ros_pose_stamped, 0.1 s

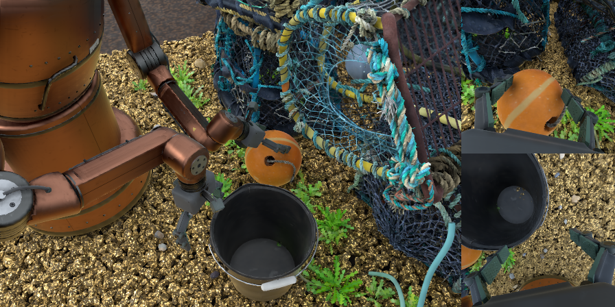R 661 -94 312, 0 0 -100, 0 -100 0, 138. L 626 363 195, 27 67 -69, 93 -37 0, 117. Camera 1103 -532 1243, -40 54 -74, 85 52 -8
right_pose: {position: {x: 0.6611, y: -0.0943, z: 0.3115}, orientation: {x: -1.000, y: 0.000, z: 0.000, w: 0.000}}
right_gripper: {position: 0.1380}
left_pose: {position: {x: 0.6263, y: 0.3631, z: 0.1951}, orientation: {x: -0.762, y: -0.514, z: -0.326, w: 0.220}}
left_gripper: {position: 0.1166}

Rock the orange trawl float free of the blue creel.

right_pose: {position: {x: 0.6614, y: -0.0940, z: 0.3115}, orientation: {x: -1.000, y: 0.000, z: 0.000, w: 0.000}}
left_pose: {position: {x: 0.6142, y: 0.3357, z: 0.1887}, orientation: {x: -0.765, y: -0.517, z: -0.319, w: 0.214}}
left_gripper: {position: 0.1116}
